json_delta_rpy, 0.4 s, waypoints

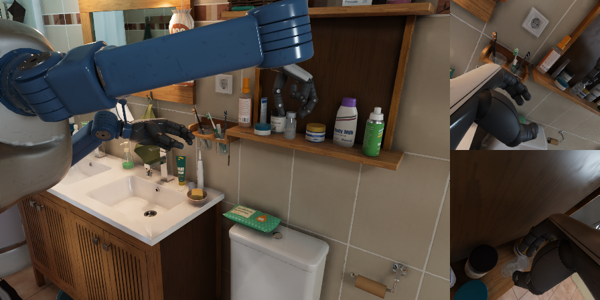R 758 -496 1309, 0 0 -100, 57 -82 0, 45, tips 21 33 177, 34 99 178, 9 100 178, -14 60 84, -31 58 76. L 544 -185 1193, 23 -91 -34, -97 -25 0, 54, tips 21 -29 176, 34 -104 178, 9 -104 178, -14 -57 94, -30 -56 84. Camera -259 -927 1544, 77 54 -33, 58 -82 1

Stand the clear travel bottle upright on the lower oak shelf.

{"right": {"position": {"x": -2.8, "y": -1.4, "z": 2.8}, "grip": 0.35, "thumb": {"thumb_x": 0.0, "thumb_y": -1.4, "thumb_z": 0.1}, "index": {"index_x": 0.1, "index_y": 1.1, "index_z": 0.0}, "middle": {"middle_x": 0.0, "middle_y": 1.8, "middle_z": 0.0}, "ring": {"ring_x": 0.0, "ring_y": -1.6, "ring_z": 8.7}, "little": {"little_x": 1.5, "little_y": -1.3, "little_z": 6.4}}, "left": {"position": {"x": 0.1, "y": -0.1, "z": 0.0}, "thumb": {"thumb_x": 0.1, "thumb_y": 0.2, "thumb_z": 0.0}, "index": {"index_x": 0.5, "index_y": 0.2, "index_z": -0.4}, "middle": {"middle_x": 0.0, "middle_y": -0.2, "middle_z": 0.0}, "ring": {"ring_x": -0.1, "ring_y": 0.2, "ring_z": -0.7}, "little": {"little_x": -0.4, "little_y": 0.1, "little_z": 0.2}}}
